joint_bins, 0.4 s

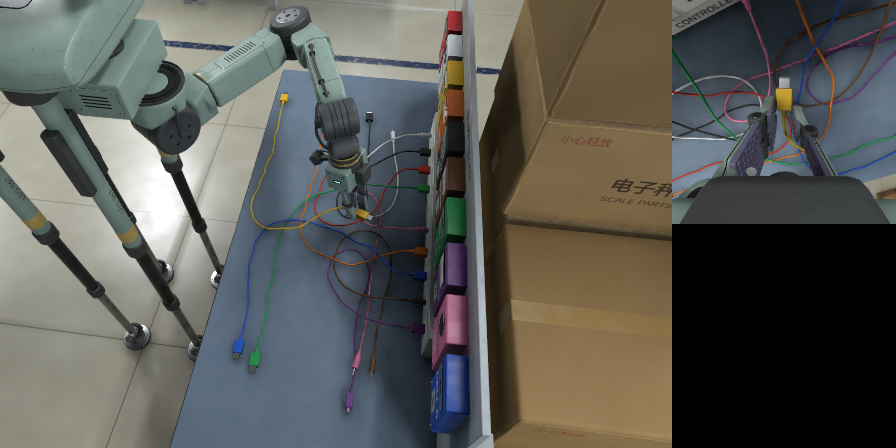R joints -55 97 76 124 -96 -91 -49, 645 -70 98, 16 -7 -98, -37 -93 1, 19. Torso joints 616. Base. Camera 693 -717 975, -8 56 -82, 99 14 0

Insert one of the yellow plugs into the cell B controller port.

131 127 145 85 143 131 112 0 128 128 128 128
